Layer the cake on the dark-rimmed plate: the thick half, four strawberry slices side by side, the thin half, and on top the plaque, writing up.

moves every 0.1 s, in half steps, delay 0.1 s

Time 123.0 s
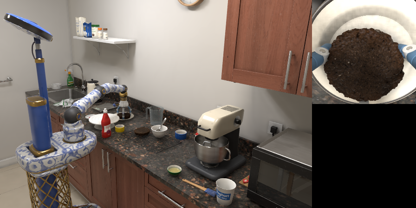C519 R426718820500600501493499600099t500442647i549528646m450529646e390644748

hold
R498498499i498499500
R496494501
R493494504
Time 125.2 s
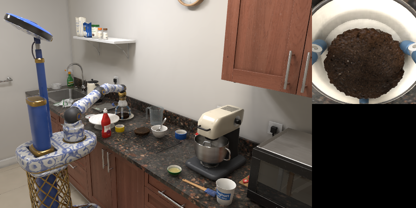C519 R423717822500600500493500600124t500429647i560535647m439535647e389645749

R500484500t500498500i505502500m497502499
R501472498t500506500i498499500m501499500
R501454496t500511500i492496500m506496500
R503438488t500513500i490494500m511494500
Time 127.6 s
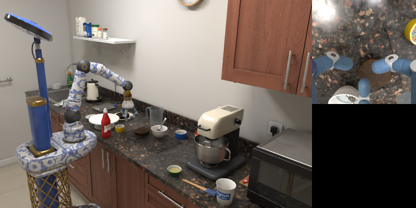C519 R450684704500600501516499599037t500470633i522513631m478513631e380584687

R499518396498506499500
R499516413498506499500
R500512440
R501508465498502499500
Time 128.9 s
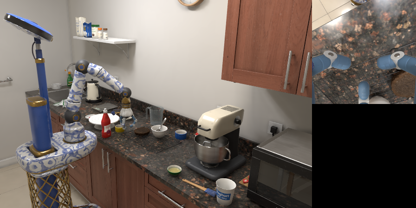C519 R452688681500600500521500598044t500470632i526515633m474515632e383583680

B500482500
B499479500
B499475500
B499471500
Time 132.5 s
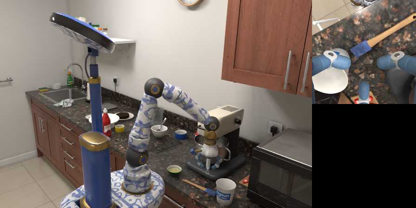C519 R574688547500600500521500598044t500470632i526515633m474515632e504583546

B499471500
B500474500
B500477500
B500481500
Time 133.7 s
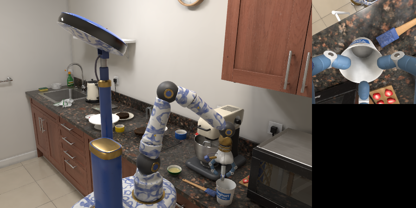C519 R586688533500600500521500598044t500470632i526515633m474515632e516583533

R522500518
R544502535500502500500
R561504550500504500500
R576508564500504500500
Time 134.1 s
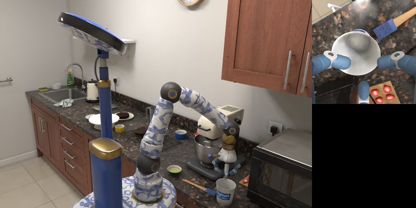C519 R594689541500600499523501597044t500470632i526515633m474515632e523586539

R584512571500506500500
R582520570
R575528568502504499500
R568538562503504497500
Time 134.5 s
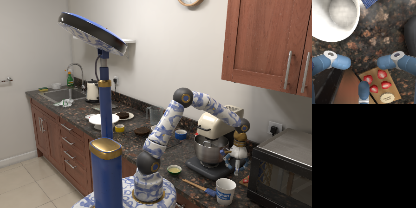C519 R611693556499600499526501597044t500470632i526515633m474515632e538597550

R563544559501504496500
R558548555501504498500
R551546549501504498500
R538534535
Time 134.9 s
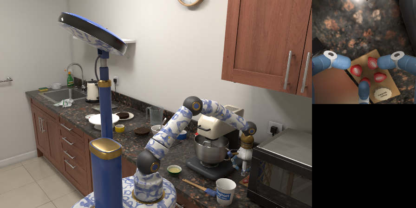C519 R624703568499600499529501596044t500470632i526515633m474515632e550610557

R525520523502502499500e519530515
R511508511
hold
hold
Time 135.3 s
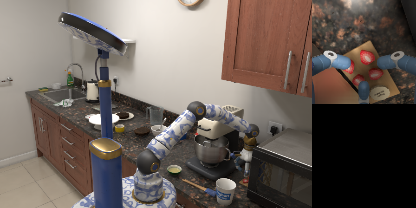C519 R627706572499600500529500596044t500470632i526515633m474515632e552614559

hold
R503504503500496500500i498499500m502499500
R509508506500490500500t500502500i496498500m504498500
R517514513500482500500
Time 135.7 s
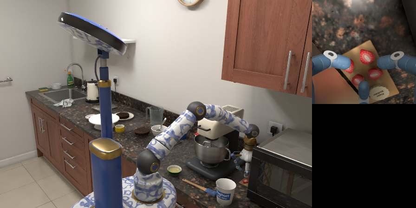C519 R628706572500600500526500597041t500470632i525514633m475514632e553615559

R524520519501474498500t500504500
R527524522501470498500i498499499m501499499
R529522522500470500500i499500500m500500501
R529524522500468500500i498499499m502499499
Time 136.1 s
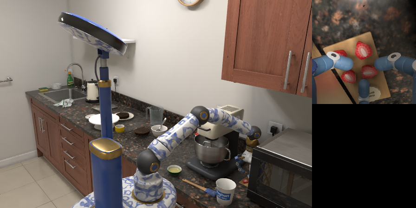C519 R633711577500600500505500600035t500474632i522513632m478513632e558622560

R527524522502468499500i500500501m500500501
R524522519502474499500
R517520515500480500500
R510520509500488500500i501500500
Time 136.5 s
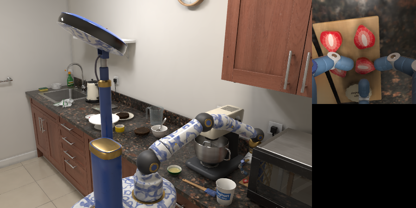C519 R638716581500600500485500599035t500474632i522513633m478513633e563631560

R505520504
R502520501
R500518500
R500510500
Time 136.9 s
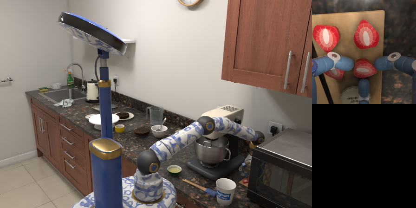C519 R639721581500600500483500599035t500474632i522513633m478513633e565633560

hold
hold
Rt500505500i495498500m504498500
hold
Ri495498500m505497500
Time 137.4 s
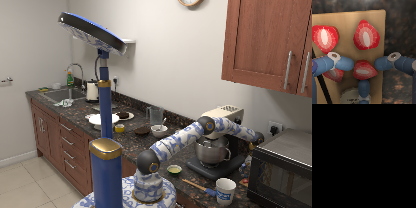C519 R639721582500600500483500599031t500477632i521512633m479512633e565633560

Rt500503500i495497500m504497500
Rt500503500m505497500
Rt500503500i495497499
Rt500504500i499499499m501500499
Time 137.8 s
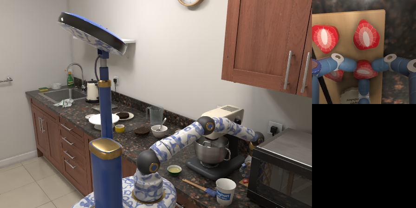C519 R639720582500600500483500599025t500480633i517510634m482510634e565633560

Rt500501499i497498498m503498498
Ri496497498m504498498
hold
Rt500502499
Ri496498498
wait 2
R498494499
R499486498t500501499
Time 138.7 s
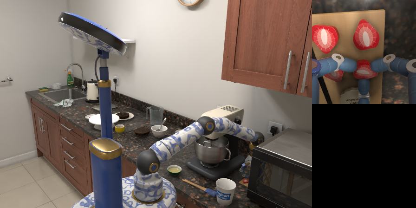C519 R639720582500600500483500599024t500480633i517510633m482510633e564633560

R499472498i497498498
R495460495i498498499
R476452481t500501500m501499499
R456448465
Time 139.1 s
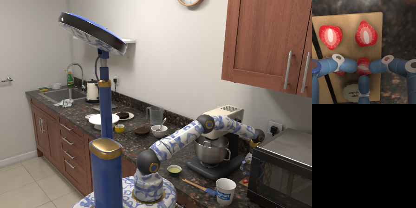C519 R638714580500600500483500599019t500480632i514508632m485508632e562626559

R443444451t500504501i496498501m504498501
R437444443t500505501e441414482
R431444442t500505500i496498500
R429444441t500505500i495498500m505497500
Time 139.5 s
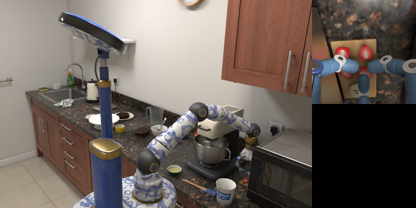C519 R626702570501600501483499599012t500484633i512506633m488507633e549607554

R438452448t500505500i495498500m505497500
R466476472t500504500i496498500m505497500
R489494493t500505500i495497500m505497500
Rt500505500
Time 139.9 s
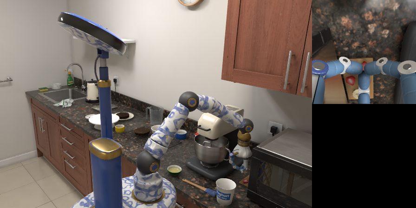C519 R615694561501600501483499599002t500490633i507504633m493504633e542599550

Rt500505500m503498499
R500500500500500500500t500500499i498499498m502499498
R507504506t500495499i503502498m498502498
R515508512t500486501i512507499m488507499
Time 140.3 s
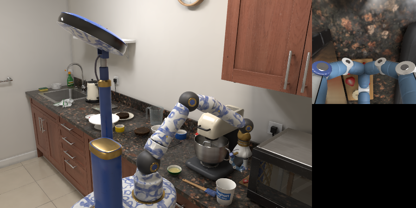C519 R616695561500600500483500599000t500491634i507504634m493504634e542599550

R523514521t500481501i517510499m483510499
R529518524t500484501i516509500m484509500
R530518527
R530518527t500497499
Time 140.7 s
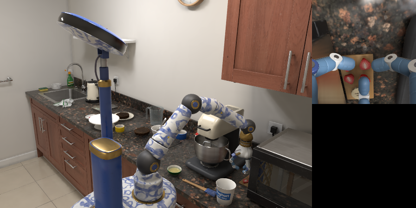C519 R621698566500600500483500599037t500472635i522513633m478513633e547605553

R530520527
R530520527t500500498
R531520525t500500499
R531518525
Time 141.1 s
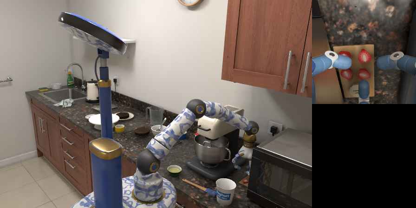C519 R627702572500600500483500599042t500471633i525515633m475514633e553613556

R530518527
R528518526
R523516521
R519512515
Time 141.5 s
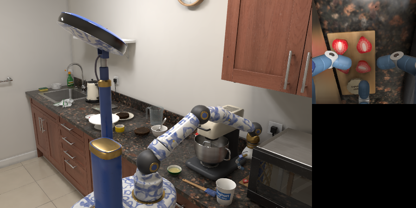C519 R633706578500600500483500599042t500471633i525515633m475514633e559621558

R511506507
hold
hold
hold
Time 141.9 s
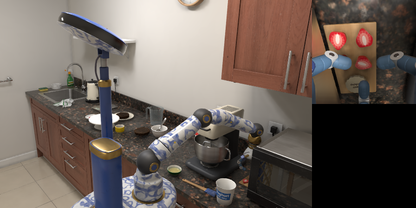C519 R635707579500600500483500599042t500471633i525515633m475514633e560623558

R505508504t500503500i497498500m503499500
R511518507500498500500t500502499i497498498m503498498
R516532511500494500500t500502500i498499500m502499500
R522540512500492500500t500501500i498499499m502499499
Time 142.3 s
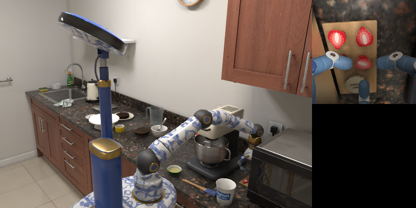C519 R637710580500600500482500598037t500473632i523513632m477513632e562627559

R518538509500494500500t500501500
R511532507
R503524503i500500501m500500501
R500520500m499500501
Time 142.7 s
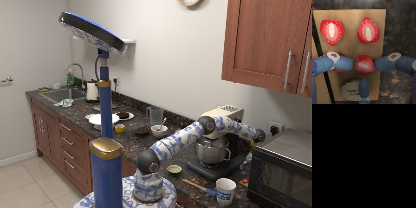C519 R640718582500600500478500598035t500474632i522513632m478513632e565634559

hold
R498502499
R495500496
R489502495
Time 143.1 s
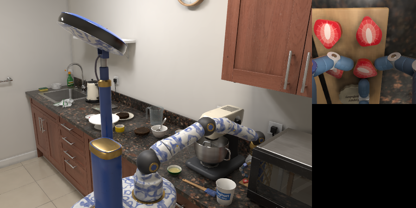C519 R640720582500600500478500598036t500474632i522513633m477513633e565633559

R487500494
R487500494
hold
hold
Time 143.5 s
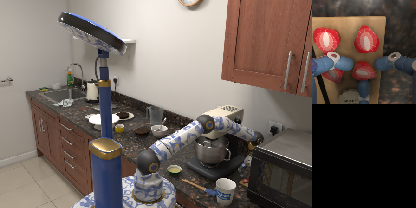C519 R637720581500600500478500598036t500474632i522513633m477513633e563630559

R504502501
R506504502
R504508501
R500508500
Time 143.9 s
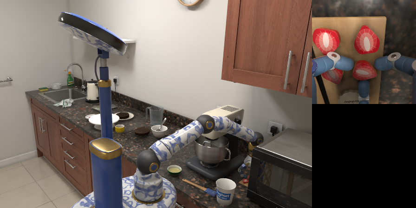C519 R638721581500600500478500598035t500474632i522513633m478513632e564632559

hold
R500506500
Rt500505501i496498501m504498501
hold
Ri496498500
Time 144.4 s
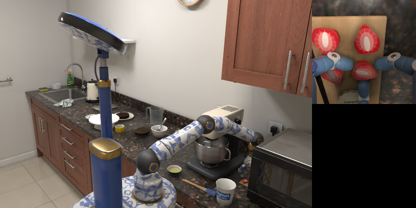C519 R638721581500600500478500598031t500477632i521512632m479512632e564632559

Rt500503500i496498500m504498500
Rt500503500i496498500m504498500
Ri496498500m504498500
Rt500504500i496497500m504498500
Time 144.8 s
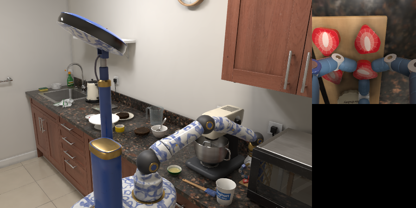C519 R638721581500600500478500598025t500480633i518510633m482510633e564632559

Ri499500500m504497500
Rt500500499i498499499m502499499
Rt500501499i497498499m503498499
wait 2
R500500500m503499499
R500492500
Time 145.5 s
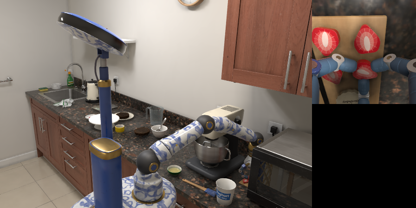C519 R638721581500600500478500598024t500480633i517510633m483510633e564631559

R500482500
R497472497t500501499m502499499
R486462490
R473454478e471448498
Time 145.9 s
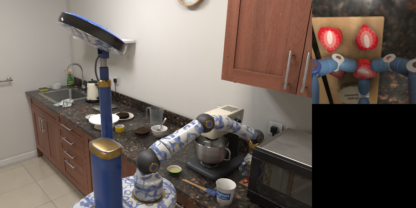C519 R637715580500600500478500598024t500480633i517510633m483510633e562627559

R455446461
R439442448
R431440442
R429442439499498502500
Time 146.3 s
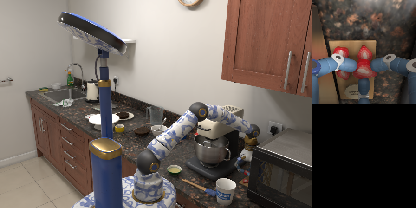C519 R625703570501600501479500598024t500479633i517510633m483510633e551609554

R426444443
R421448447
R403458459498500501500i498499499
R389470474
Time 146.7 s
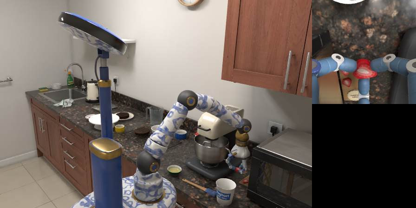C519 R607692558501600501478500598024t500479633i517510633m483510633e535593546

R377484489
R371496502
R372500515
R374498528
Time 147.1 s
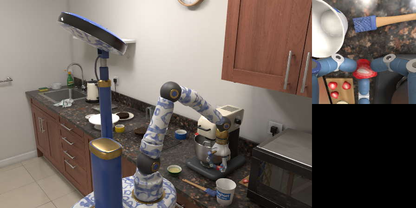C519 R580691558501600500478500598024t500479633i517510633m483510633e515583536

R379498548
R389500565
R399500580
R407500591499498502500
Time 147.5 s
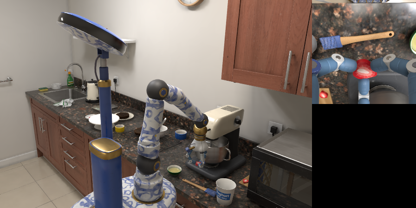C519 R556690571501600500478500598024t500479633i517510633m483510633e504581530

R413500599
R418500602
R433500610
R451500619
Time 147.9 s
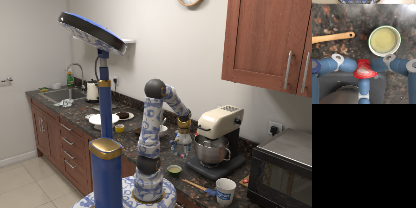C519 R538690593501600500478501597024t500479633i517510633m483510633e503581536

R479500629
R505500632e521532597
R531502629
R549502625
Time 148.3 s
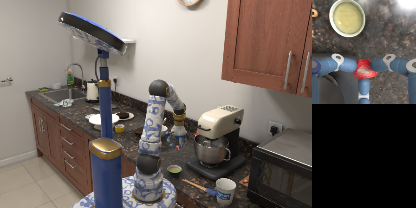C519 R538690620500600499477501597024t500479633i517510633m483510633e508588557

R558500623
R561500620502502499500
R554502606
R546502589
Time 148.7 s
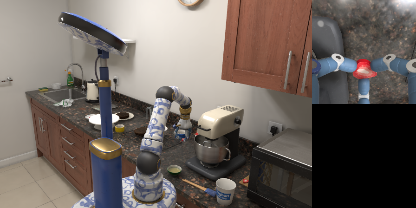C519 R550690645500600499478501598024t500479633i517510633m483510633e516602576

R532502565
R520502541
R509500519
hold
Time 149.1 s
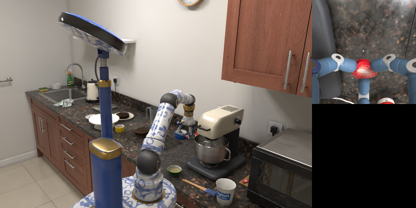C519 R554690655500600500478500598024t500479633i517510633m483510633e520611583

hold
hold
hold
B500503500
B500506500
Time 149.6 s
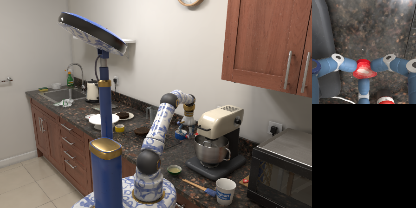C519 R554690655500600500478500598024t500479633i517510633m483510633e520611583

B500510500
R500500500 B501513500
B501516500
B501518500
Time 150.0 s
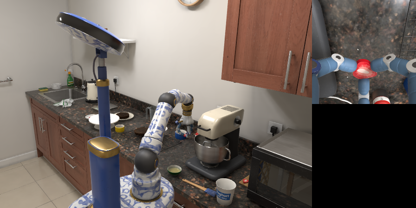C519 R551690659500600500478500598024t500479633i517510633m483510633e516611587

B500521500
B501525500
B501528500
B501530500
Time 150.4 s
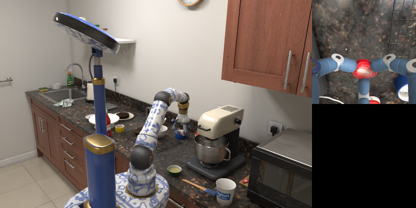C519 R544690667500600500478500598024t500479633i517510633m483510633e509611595

B501533500
B501535500
B501538500
B502540500
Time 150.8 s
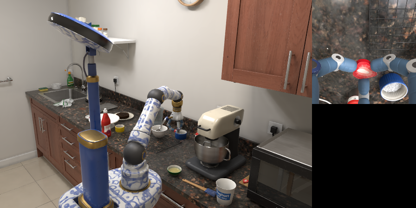C519 R534690679500600500478500598024t500479633i517510633m483510633e499611607

B502542500
B501544500
B501546500
B502548500
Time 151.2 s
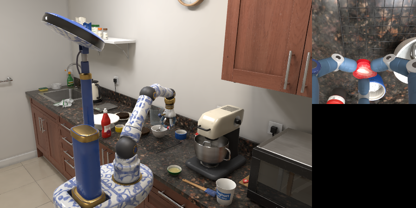C519 R521690693500600500478500598024t500479633i517510633m483510633e487611621

B502550500
B502551500
B502552500
B502553500
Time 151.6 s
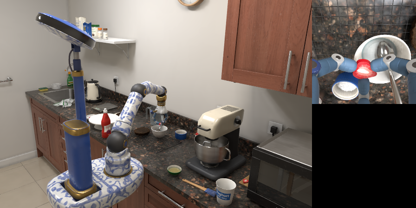C519 R507690710500600500478500598024t500479633i517510633m483510633e472611638

B502554500
B502554500
B502555500
B501555500
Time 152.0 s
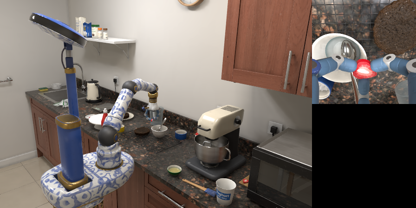C519 R491690728500600500478500598024t500479633i517510633m483510633e457611656

B501555500
B502555500
B502555500
B502555500
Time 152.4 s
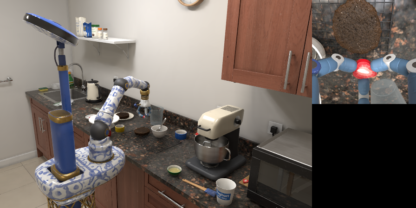C519 R475691746500600500478500598024t500479633i517510633m483510633e441611674

B502555500
B502553500
B502552500
B502551500
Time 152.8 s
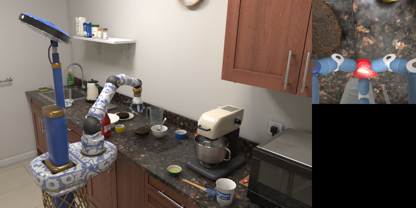C519 R460690764500600500478500598024t500479633i517510633m483510633e425611692

B502550500
B502548500
B501546500
B501545500
